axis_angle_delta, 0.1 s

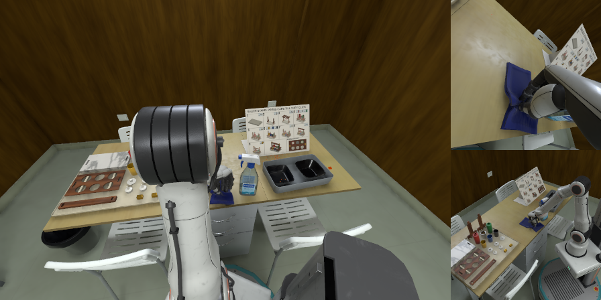R 210 -438 28, -17 -2 -99, 10 -99 1, 1, tips 20 54 177, 29 76 179, 6 75 179, -18 70 173, -39 73 155. Base. Head -68 39. Camera -29 75 754, 28 -72 -64, -93 -37 0

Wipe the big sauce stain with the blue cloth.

position: 1.3 2.5 -0.2; rotation: 0.98 0.11 0.17 0.4; gripper: 0.0; thumb: 0.3 2.9 -1.1; index: -0.1 -1.7 -0.7; middle: 0.1 -0.9 -0.4; ring: 0.0 0.1 0.0; little: 0.0 0.0 0.0
base: 0.0 0.0 0.0
head: 0.1 0.0
